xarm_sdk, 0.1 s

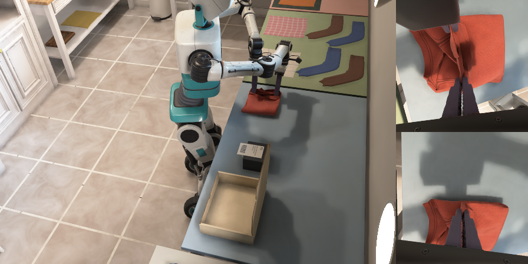R 445 22 53, -15 -29 -95, -28 -90 32, 4. L 326 57 54, -6 -32 -95, -30 -90 32, 4. Base. Camera 91 -1706 1452, -4 72 -69, 100 -1 -7
right.set_servo_cartesian([444.7, 22.2, 53.4, 161.1, 2.8, -18.4])
right.set_gripper_position(25)
left.set_servo_cartesian([326.1, 57.1, 54.1, 161.1, -2.6, -17.5])
left.set_gripper_position(28)
base.move(0.0, 0.0, 0.0)

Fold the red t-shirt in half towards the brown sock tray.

right.set_servo_cartesian([446.0, 26.2, 47.4, 160.9, 2.5, -18.4])
right.set_gripper_position(8)
left.set_servo_cartesian([327.3, 60.1, 48.0, 160.6, -2.7, -17.5])
left.set_gripper_position(10)
